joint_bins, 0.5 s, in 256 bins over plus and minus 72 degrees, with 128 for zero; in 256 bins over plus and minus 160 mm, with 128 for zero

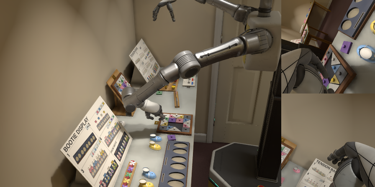R joints 103 43 -55 88 -109 98 -117, 625 -11 518, 5 0 -100, 100 0 5, 104, tips 9 -10 133, 25 112 135, 7 113 135, -11 113 131. L joints 72 56 -126 42 -27 98 -27, 560 438 66, -2 -46 -89, 100 5 -5, 14, tips 16 -30 122, 18 -73 124, 6 -47 80, -11 -43 71. Torso joints 768. Camera 195 1583 880, 32 -82 -47, -94 -33 -6

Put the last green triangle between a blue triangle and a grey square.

128 128 128 128 128 128 128 255 128 128 128 128 128 128 128 128 128 128 128 128 134 101 124 97 78 133 67 34 128 128 128 128 128 128 128 128 128 128 128 128 127
